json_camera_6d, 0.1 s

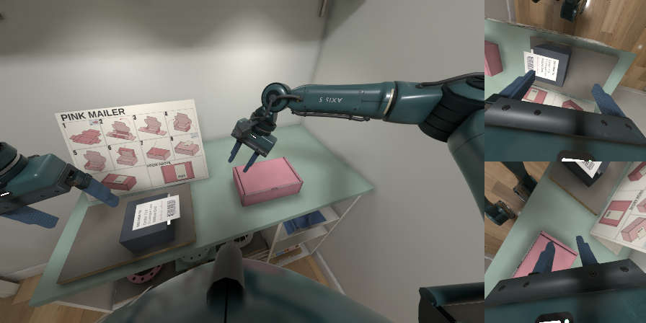R -9 5 483, -43 73 53, -83 -55 9, 42. L -315 96 315, 15 64 76, -95 31 -8, 110. Base. Camera 494, 0 -73 -68
{"right": {"position": [-0.009, 0.005, 0.483], "rotation": [-0.355, 0.402, -0.844, -0.829, -0.552, 0.085], "gripper": 0.042}, "left": {"position": [-0.315, 0.096, 0.315], "rotation": [0.291, 0.702, -0.650, -0.945, 0.315, -0.084], "gripper": 0.110}, "base": [0.000, 0.000, 0.000]}

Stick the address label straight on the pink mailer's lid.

{"right": {"position": [-0.057, 0.025, 0.462], "rotation": [-0.138, 0.511, -0.849, -0.880, -0.456, -0.131], "gripper": 0.043}, "left": {"position": [-0.354, 0.106, 0.302], "rotation": [0.292, 0.697, -0.655, -0.945, 0.314, -0.088], "gripper": 0.110}, "base": [0.000, 0.000, 0.000]}
